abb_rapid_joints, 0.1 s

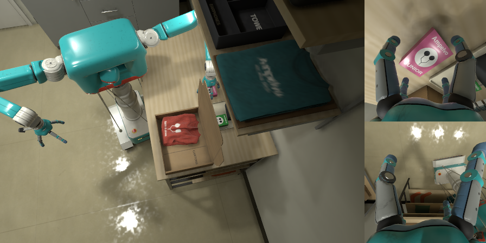R joints 91 104 -78 127 -71 87 97, 338 -400 168, -1 0 -100, -58 82 0, 126, tips 0 -73 123, 95 0 109, 0 73 123, -96 0 109. L joints 55 106 -68 112 -81 66 102, 367 512 54, 6 -1 -100, 16 99 0, 122, tips 0 68 124, 67 0 124, 0 -68 125, -68 0 124. Torso joints 360. Base. Camera 964 64 1226, -36 16 -92, 40 91 0
T_ROB_R: MoveAbsJ [90.9,103.9,-78.1,126.7,-71.3,86.7,96.6], vmax, fine, tool0;
T_ROB_R: g_MoveTo 126.1;
T_ROB_R: Set_thumb [0.0,-73.1,123.1];
T_ROB_R: Set_index [95.3,0.0,109.5];
T_ROB_R: Set_middle [0.0,72.6,123.0];
T_ROB_R: Set_ring [-95.6,0.0,109.2];
T_ROB_L: MoveAbsJ [55.4,106.0,-67.8,112.5,-81.3,65.6,101.8], vmax, fine, tool0;
T_ROB_L: g_MoveTo 122.5;
T_ROB_L: Set_thumb [0.0,68.2,123.9];
T_ROB_L: Set_index [67.2,0.0,124.1];
T_ROB_L: Set_middle [0.0,-67.7,124.5];
T_ROB_L: Set_ring [-67.8,0.0,124.4];
Set_torso [360.5];
Set_base [0.0,0.0,0.0];

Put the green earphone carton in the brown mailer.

T_ROB_R: Set_thumb [0.0,-72.5,122.9];
T_ROB_R: Set_index [96.6,0.0,108.7];
T_ROB_R: Set_middle [0.0,72.9,123.6];
T_ROB_R: Set_ring [-97.0,0.0,108.2];
T_ROB_L: MoveAbsJ [57.2,103.4,-66.5,109.6,-80.8,69.5,106.8], vmax, fine, tool0;
T_ROB_L: g_MoveTo 121.6;
T_ROB_L: Set_thumb [0.0,66.3,124.0];
T_ROB_L: Set_index [64.2,0.0,124.3];
T_ROB_L: Set_middle [0.0,-65.9,124.7];
T_ROB_L: Set_ring [-64.9,0.0,124.5];
